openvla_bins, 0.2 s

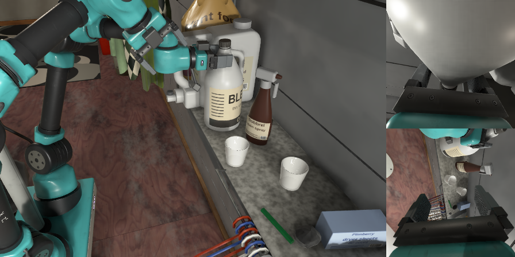R -70 -187 703, 49 47 74, 75 -66 -7, 94. L 102 -237 914, 98 -10 18, -21 -59 78, 75. Camera 609, 1 -81 -59

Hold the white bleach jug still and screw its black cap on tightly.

128 129 127 128 129 128 255 133 127 131 126 128 131 190
